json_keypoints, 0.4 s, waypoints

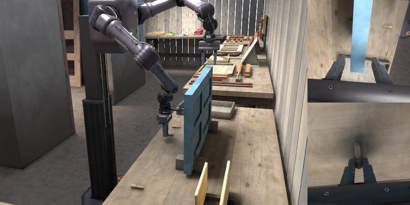R 329 -70 37, 0 -1 -100, -1 -100 1, 15. L 526 158 394, 0 0 -100, -100 1 0, 53. Base. Camera 738 -1518 692, -30 91 -30, 95 30 -3
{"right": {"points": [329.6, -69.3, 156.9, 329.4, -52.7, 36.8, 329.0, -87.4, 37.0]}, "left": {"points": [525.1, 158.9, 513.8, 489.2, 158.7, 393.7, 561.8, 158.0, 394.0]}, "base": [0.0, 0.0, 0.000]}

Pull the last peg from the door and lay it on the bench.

{"right": {"points": [329.1, -70.3, 133.8, 329.1, -39.8, 13.9, 328.4, -100.5, 13.8]}, "left": {"points": [525.3, 158.6, 513.6, 489.4, 158.5, 393.5, 562.0, 157.8, 393.8]}, "base": [0.0, -0.2, 0.000]}
